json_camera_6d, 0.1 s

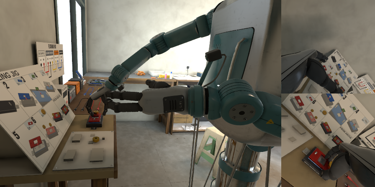R -208 96 818, -6 97 25, -99 -1 -17, 40, tips 15 19 124, 24 73 125, 6 75 125. L -23 -10 397, -62 -22 75, 78 -31 55, 96, tips 15 12 123, 21 -106 124, 4 -106 125. Camera 347, 6 -97 -25
{"right": {"position": [-0.208, 0.096, 0.818], "rotation": [0.159, 0.254, -0.954, -0.986, -0.015, -0.169], "gripper": 0.040, "thumb": [0.015, 0.019, 0.124], "index": [0.024, 0.073, 0.125], "middle": [0.006, 0.075, 0.125]}, "left": {"position": [-0.023, -0.010, 0.397], "rotation": [-0.113, -0.926, -0.361, 0.776, -0.309, 0.549], "gripper": 0.096, "thumb": [0.015, 0.012, 0.123], "index": [0.021, -0.106, 0.124], "middle": [0.004, -0.106, 0.125]}}

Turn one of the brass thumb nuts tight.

{"right": {"position": [-0.222, 0.090, 0.836], "rotation": [0.228, 0.254, -0.940, -0.972, 0.003, -0.235], "gripper": 0.040, "thumb": [0.015, 0.020, 0.124], "index": [0.024, 0.074, 0.125], "middle": [0.006, 0.074, 0.125]}, "left": {"position": [-0.022, -0.010, 0.397], "rotation": [-0.112, -0.926, -0.361, 0.777, -0.308, 0.549], "gripper": 0.096, "thumb": [0.015, 0.012, 0.123], "index": [0.021, -0.106, 0.124], "middle": [0.004, -0.106, 0.125]}}
